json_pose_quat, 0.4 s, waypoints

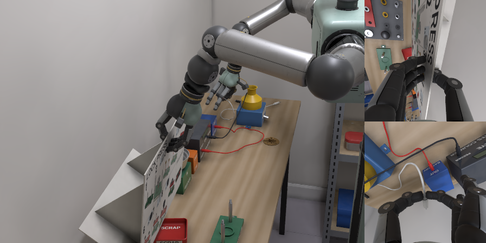R 455 -406 154, 28 -7 -96, 56 82 11, 2, tips 0 -12 129, 23 78 145, 0 7 131, -23 78 145. L 550 419 399, 41 -5 -91, 90 -11 41, 0, tips 0 9 144, 23 -7 146, 0 -7 146, -23 -7 146. Base. Camera 336 1607 1056, 13 -89 -44, -99 -13 -4
{"right": {"position": [0.455, -0.406, 0.154], "rotation": [0.146, 0.300, 0.942, 0.012], "gripper": 0.002, "thumb": [0.000, -0.012, 0.129], "index": [0.023, 0.078, 0.145], "middle": [0.000, 0.007, 0.131], "ring": [-0.023, 0.078, 0.145]}, "left": {"position": [0.550, 0.419, 0.399], "rotation": [0.158, 0.732, 0.648, 0.139], "gripper": 0.000, "thumb": [0.000, 0.009, 0.144], "index": [0.023, -0.007, 0.146], "middle": [0.000, -0.007, 0.146], "ring": [-0.023, -0.007, 0.146]}, "base": [0.000, 0.000, 0.000]}

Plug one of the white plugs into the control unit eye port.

{"right": {"position": [0.398, -0.307, 0.134], "rotation": [0.057, 0.115, 0.990, 0.051], "gripper": 0.000, "thumb": [0.000, -0.006, 0.126], "middle": [0.000, -0.002, 0.126]}, "left": {"position": [0.549, 0.419, 0.400], "rotation": [0.160, 0.731, 0.648, 0.140], "thumb": [0.000, -0.015, 0.129], "index": [0.023, 0.005, 0.140], "middle": [0.000, 0.005, 0.141], "ring": [-0.023, 0.005, 0.140]}}
